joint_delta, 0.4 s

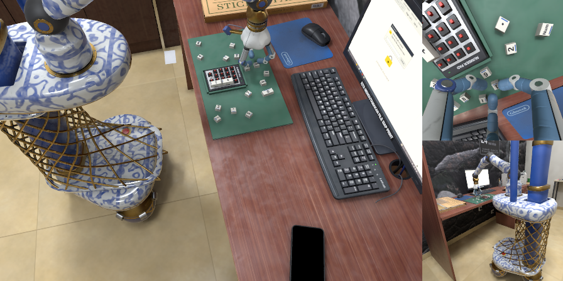R joints 1 55 5 73 -5 52 -37, 632 19 784, -1 -1 -100, 75 67 -1, 22, tips 0 -19 133, 16 10 132, -16 10 132. Torso joints 484. Base. Camera 484 -822 1672, -1 52 -85, 100 -5 -4

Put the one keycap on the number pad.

R549524598468396522121501t500500501i499499500m500500500 B500500500
